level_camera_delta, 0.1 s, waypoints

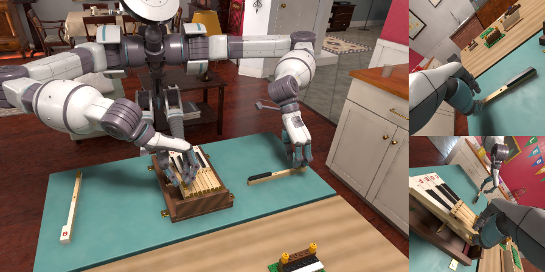R -64 549 619, 19 95 -25, 93 -9 37, 8, tips 19 43 154, 30 70 155, 6 71 155. L 323 588 766, 11 99 -2, -33 6 94, 20, tips 21 -38 153, 30 -79 155, 6 -78 154. Base. Camera 651, 1 54 84, 100 -1 0

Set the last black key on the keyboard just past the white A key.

R500500500500500500492t501518493i499489495m501492497 L500500500500502500501t500500500i500500500m499498500 B501500500
